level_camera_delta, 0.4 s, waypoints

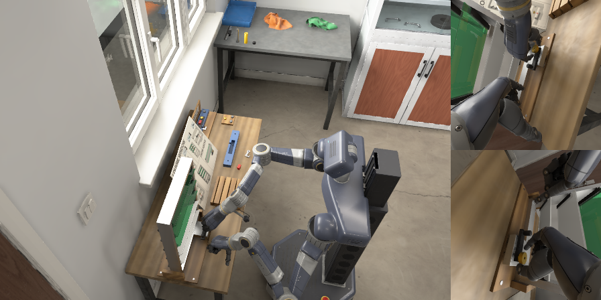R -101 1554 906, -47 82 33, -57 1 -82, 21, tips 15 22 124, 15 72 125, 7 43 74, -10 40 65, -21 39 59. L -48 1521 733, -27 91 -30, 74 0 -67, 71, tips 15 12 123, 15 -104 124, 6 -44 74, -10 -40 66, -21 -39 60. Base. Camera 1617, -1 74 67, 100 1 0

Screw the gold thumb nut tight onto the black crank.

R498500504500474500490t500505500i501496499m500501501r500500501l500500500 L500500499500500500501t500500500i500498499m500500500r500499500l500500500 B500500500
